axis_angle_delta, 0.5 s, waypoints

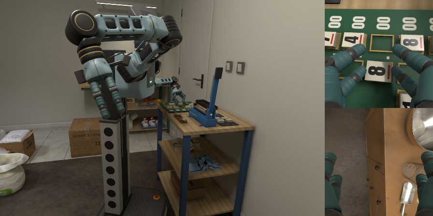R 164 -654 321, 40 -14 -91, 38 -88 30, 112, tips 19 -66 131, 19 66 131, -19 66 131, -19 -66 131. L 245 586 58, 38 -56 -74, -87 -48 -8, 35, tips 19 26 131, 19 -26 131, -19 -26 131, -19 26 132. Base. Camera 369 -1118 468, -16 95 -27, 99 17 2

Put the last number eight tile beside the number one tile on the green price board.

right position: 0.0 -0.1 0.0
left position: 0.2 0.0 -0.8; rotation: 0.37 0.87 0.33 1.5; gripper: 3.5; thumb: 0.0 0.0 0.0; index: 0.0 0.0 -0.1; middle: 0.0 0.6 -0.2; ring: 0.0 -0.7 -0.3
base: 0.0 0.0 0.0
